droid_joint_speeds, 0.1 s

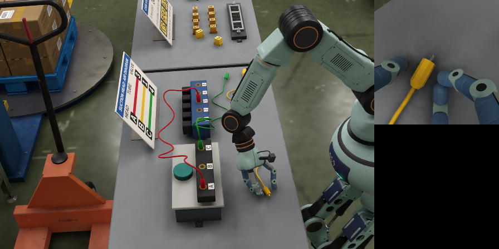R joints 4 31 116 43 47 -48, 376 100 15, -17 51 -84, 98 17 -9, 28, tips 0 -47 149, 9 4 147, -4 8 145. Torso joints 271. Base. Camera 751 1121 1266, -11 -74 -66, -97 21 -7

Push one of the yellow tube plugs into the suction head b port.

[0.00, -0.10, 0.02, -0.05, 0.06, 0.07, 0.75, 0.000, 0.000, 0.000, 0.000, 0.000, 0.000, 0.000, -0.012, 0.000, 0.000, 0.000, 0.000, 0.00]
